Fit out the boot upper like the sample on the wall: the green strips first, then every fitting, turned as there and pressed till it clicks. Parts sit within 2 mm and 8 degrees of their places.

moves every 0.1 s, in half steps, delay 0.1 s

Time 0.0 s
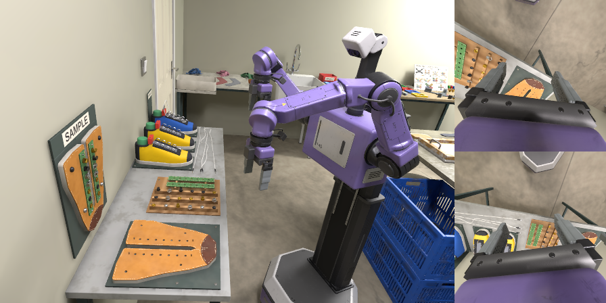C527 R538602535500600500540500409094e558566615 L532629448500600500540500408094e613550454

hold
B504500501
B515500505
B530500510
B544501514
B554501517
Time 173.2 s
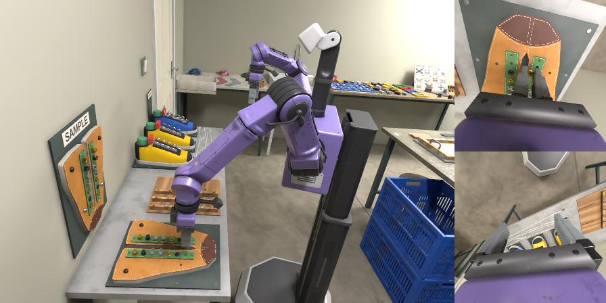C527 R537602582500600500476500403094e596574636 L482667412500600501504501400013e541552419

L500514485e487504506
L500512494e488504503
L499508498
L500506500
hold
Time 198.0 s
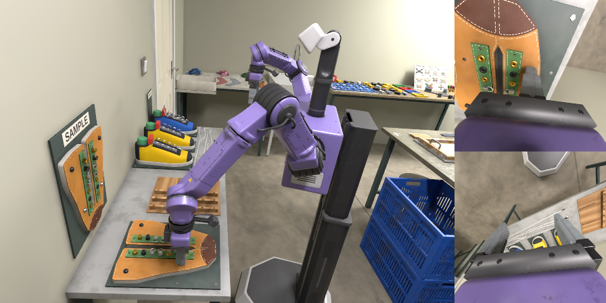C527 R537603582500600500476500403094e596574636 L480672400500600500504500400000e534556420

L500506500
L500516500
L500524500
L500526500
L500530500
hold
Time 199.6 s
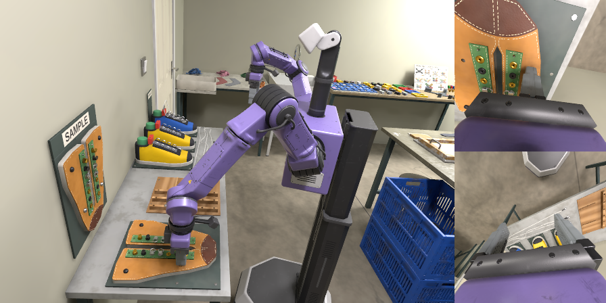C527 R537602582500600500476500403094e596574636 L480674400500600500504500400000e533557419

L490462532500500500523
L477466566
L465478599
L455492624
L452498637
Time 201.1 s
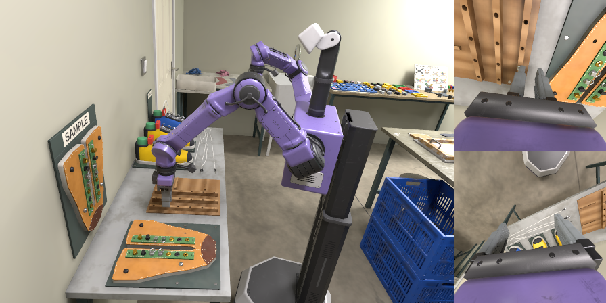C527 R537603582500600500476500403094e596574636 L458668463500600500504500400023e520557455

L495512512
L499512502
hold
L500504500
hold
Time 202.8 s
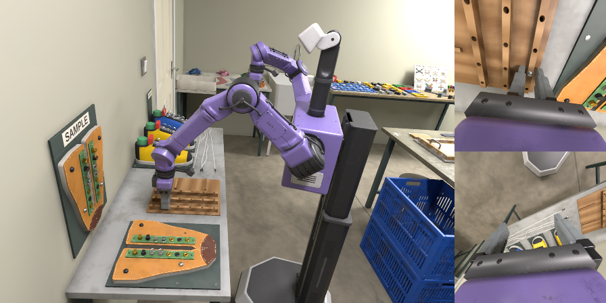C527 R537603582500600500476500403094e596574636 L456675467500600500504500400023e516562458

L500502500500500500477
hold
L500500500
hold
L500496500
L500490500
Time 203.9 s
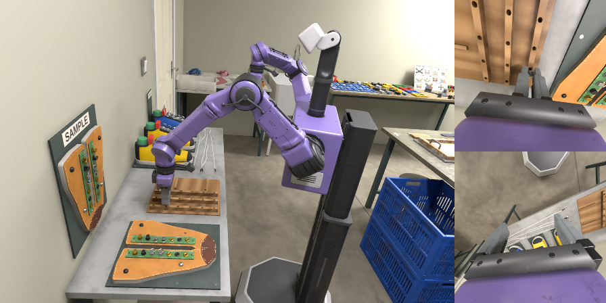C527 R537603582500600500476500403094e596574636 L457670466500600500504500400012e518559458

L547480429
L558490408
L567498397
L569500396
L568500399
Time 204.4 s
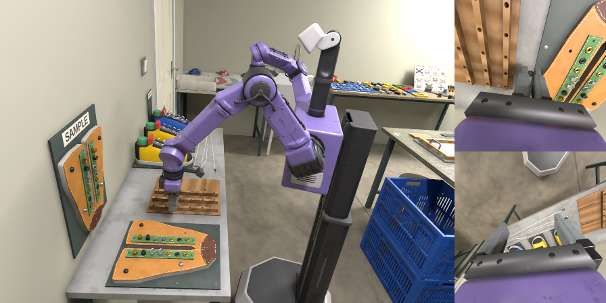C527 R537603582500600500476500403094e596574636 L467666450499600501504501400012e526552449

L561502411
L550504426
L535510447
L522516467
L510518485
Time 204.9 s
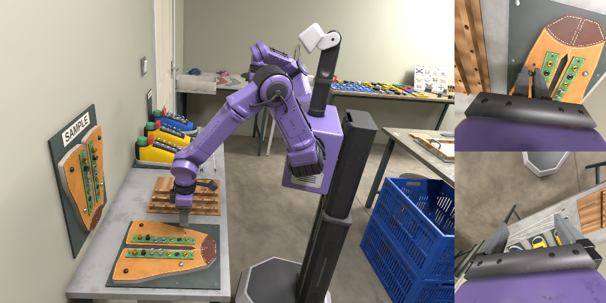C527 R537602582500600500476500403094e596574636 L478667434500600500504500400012e533549439

L505518495
L501512498
L500508500
hold
hold
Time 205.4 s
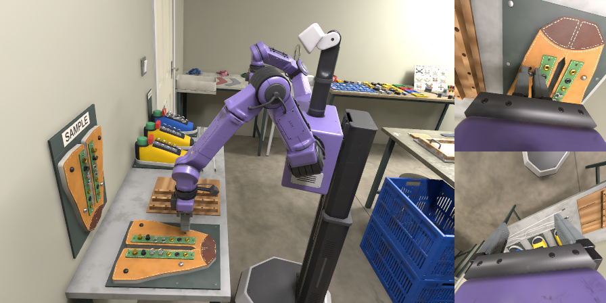C527 R537603582500600500476500403094e596574636 L479670433500600500504500400012e532550438

L500500500
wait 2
L500506500
L500514500
L500520500
L500520500
L500516500
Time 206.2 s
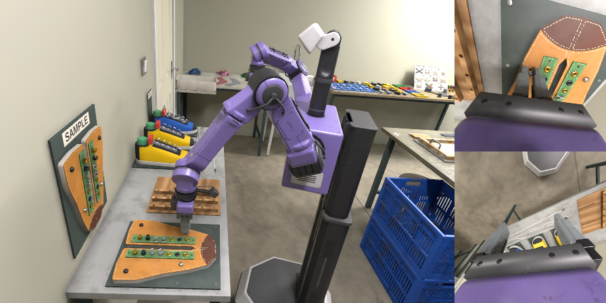C527 R537603582500600500476500403094e596574636 L479672433500600500504500400012e530551438

L500514500
L502512499
L500510500
hold
hold
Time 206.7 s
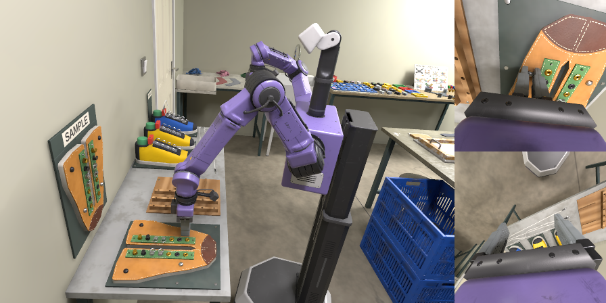C527 R537603582500600500476500403094e596574636 L479675433500600500504500400012e528552438

hold
L500500500500500500510
L500500500500500500506
hold
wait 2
L500490500
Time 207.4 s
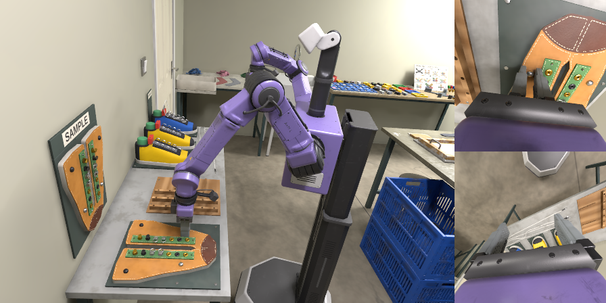C527 R537603582500600500476500403094e596574636 L479675433500600500504500400018e528552438

L500482500
L500482500
hold
hold
L500498500
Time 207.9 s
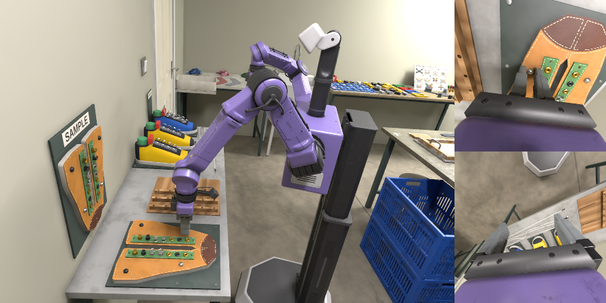C527 R537603582500600500476500403094e596574636 L479673433500600500504500400018e530551438

L500500500500500500482
hold
L500500500
hold
hold
L500510500
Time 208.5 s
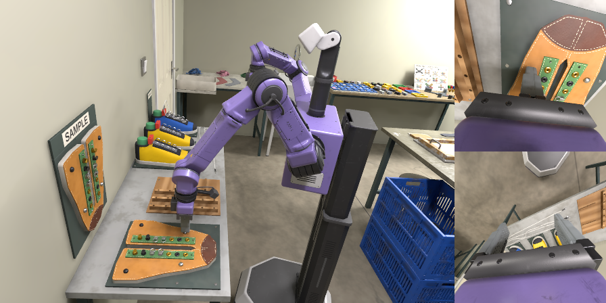C527 R537603582500600500476500403094e596574636 L479673433500600500504500400000e530551438

L500520500
L500526500
L500528500
L500528500
L500526500
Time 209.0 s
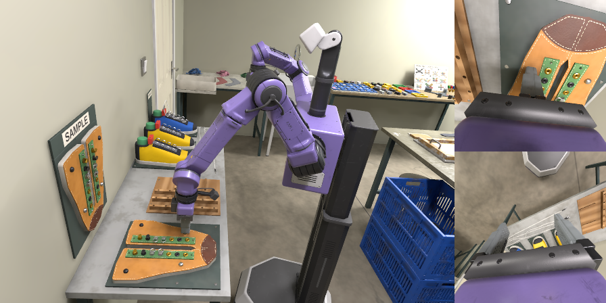C527 R538602583500600500476500403094e596574636 L479674433499600500504500400000e528552438

L500516500
L500506500
L500504500
hold
hold
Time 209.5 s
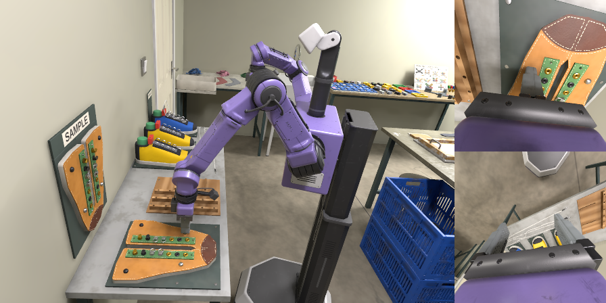C527 R537603582500600500476500403094e596574636 L479674433500600500504500400000e529552438

L500504500
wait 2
L500494500
L500482500
L502456499e534480495
L508430500500500500540
L525406501500500500540
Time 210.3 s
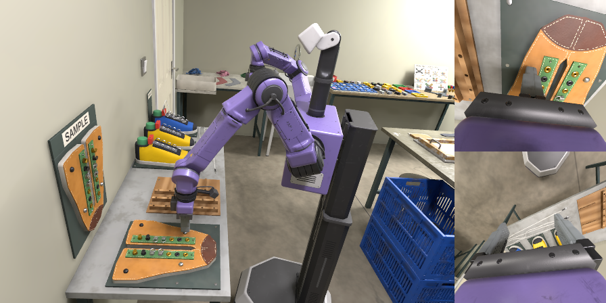C527 R537603582500600500476500403094e596574636 L479671433500600500504500400000e531550438

L542392501500500500540
L556392501499500498520e597446569
L565400501e583458637
L559416503e561476666
L545434504500500500500e544494648
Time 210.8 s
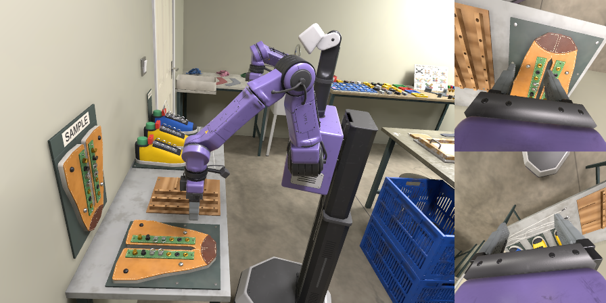C527 R537602582500600500476500403094e596574636 L487651433500600500504500400060e549540447

L528458505e527504598
L516478500e513504555
Le504502524
hold
L500500500500500500500
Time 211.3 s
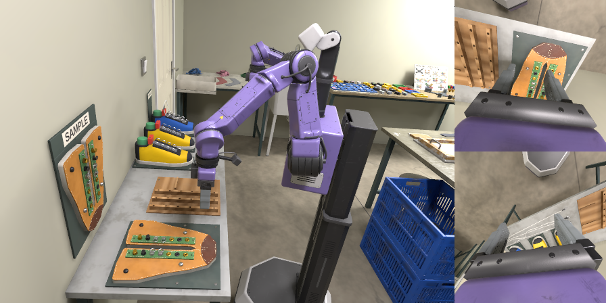C527 R537602582500600500476500403094e596574636 L493642433500600500504500400060e555540467

L501500502
hold
hold
hold
hold
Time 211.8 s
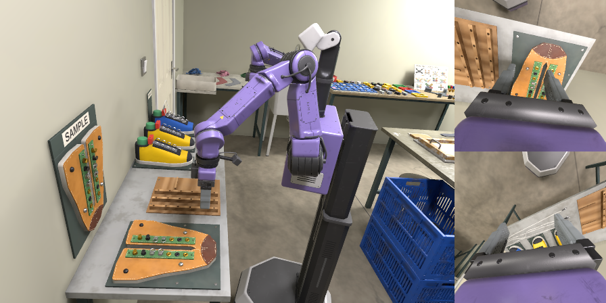C527 R537603582500600500476500403094e596574636 L494642434500600500504500400060e555540467

hold
hold
hold
hold
hold
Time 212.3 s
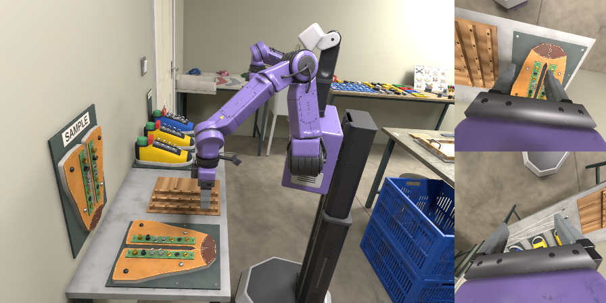C527 R537603582500600500476500403094e596574636 L494642434500600500504500400060e555540467

hold
hold
hold
hold
hold
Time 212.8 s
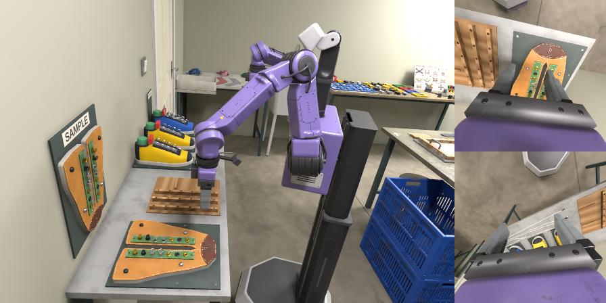C527 R537602582500600500476500403094e596574636 L494642434500600500504500400060e555540467

done
